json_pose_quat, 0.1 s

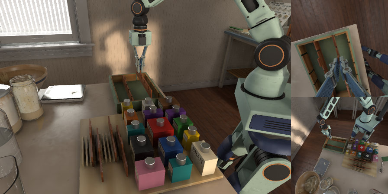R 553 -153 111, 0 1 -100, -87 -50 0, 4. Base. Camera 291 762 480, 21 -85 -49, -97 -25 2
{"arm": {"position": [0.553, -0.153, 0.111], "rotation": [0.002, -0.866, 0.501, 0.002], "gripper": 0.004}, "base": [0.000, 0.000, 0.000]}

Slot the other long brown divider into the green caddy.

{"arm": {"position": [0.552, -0.153, 0.105], "gripper": 0.000}}
